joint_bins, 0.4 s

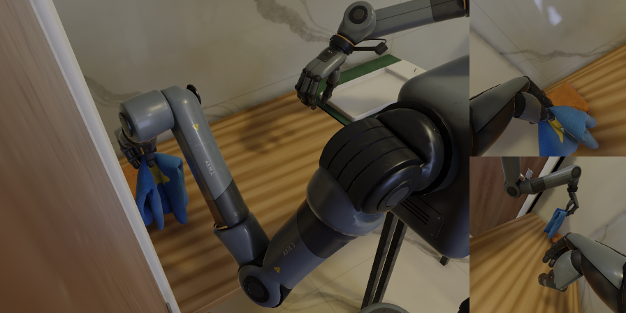R joints 72 66 -82 101 -49 45 114, 481 -27 205, 0 15 -99, -3 99 15, 23, tips 17 27 124, 25 66 125, 6 66 125, -14 67 121. L joints 9 21 25 128 23 -100 4, 487 435 237, 9 0 -100, -98 -18 -8, 0, tips 16 -39 125, 24 -55 126, 6 -54 126, -13 -47 121. Torso joints 681. Base. Camera -166 512 766, 69 -30 -66, -47 -88 -10

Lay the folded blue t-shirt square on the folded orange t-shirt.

128 128 128 128 128 128 128 60 128 128 128 128 128 128 128 128 128 128 128 128 124 125 126 128 126 133 127 0 128 128 128 128 128 128 128 128 128 128 128 128 128 128 128 128
